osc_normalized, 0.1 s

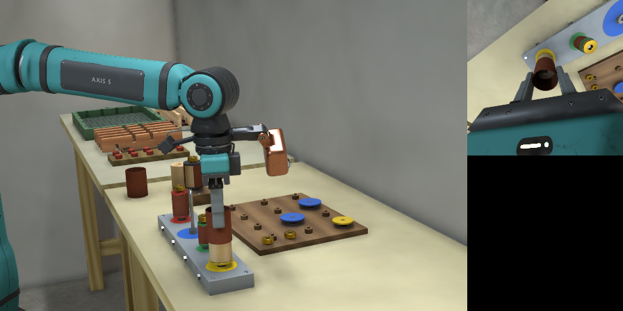R 515 -293 124, 0 -1 -100, 14 99 -1, 44. Camera 338 -1430 517, 18 95 -24, 98 -19 -5

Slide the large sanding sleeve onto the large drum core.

[0.005, 0.004, -0.033, -0.010, 0.000, 0.000, 0.23]
